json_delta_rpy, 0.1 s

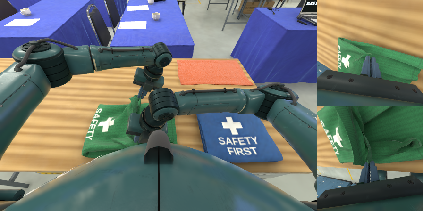R 285 71 894, 0 39 -92, 1 -92 -39, 4. L 487 77 897, -1 41 -91, -1 -91 -41, 4. Base. Head 0 52. Camera 104 0 1314, 62 0 -79, 0 -100 0

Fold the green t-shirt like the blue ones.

{"right": {"grip": 0.03}, "left": {"grip": 0.02}, "base": {"forward": 0.0, "left": -8.2, "turn_left": 0.0}}
